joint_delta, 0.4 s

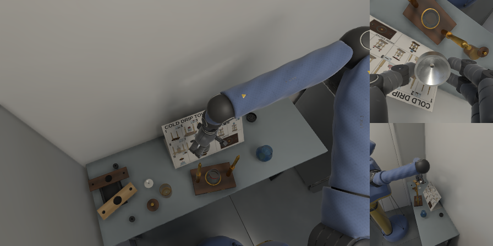R joints 121 43 -116 130 -70 11 70, 605 -190 374, 6 4 -100, -26 97 3, 50, tips 0 -37 176, 15 36 178, -15 36 178. Torso joints 877. Base. Camera 322 87 1342, 39 -25 -89, -56 -83 -1

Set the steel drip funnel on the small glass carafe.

R530548509584484513519485t500513497i500489498m500490498 B500500500
